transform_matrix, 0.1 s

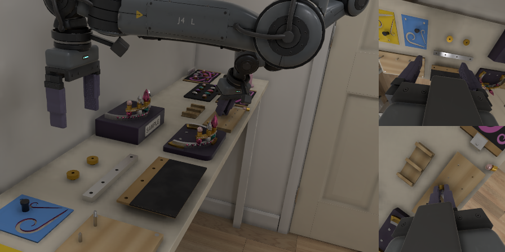R 260 -273 850, 31 -29 -91, -68 -73 0, 13. L 426 269 991, 0 0 -100, 0 -100 0, 94. Base. Camera 29 817 1247, 27 -88 -38, -94 -33 8
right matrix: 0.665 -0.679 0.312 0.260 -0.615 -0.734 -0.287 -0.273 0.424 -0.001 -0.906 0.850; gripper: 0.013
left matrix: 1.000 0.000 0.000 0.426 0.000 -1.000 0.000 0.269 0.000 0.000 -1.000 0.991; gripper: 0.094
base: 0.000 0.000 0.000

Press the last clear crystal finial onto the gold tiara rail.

right matrix: 0.665 -0.679 0.312 0.260 -0.615 -0.734 -0.287 -0.273 0.424 -0.001 -0.906 0.852; gripper: 0.000
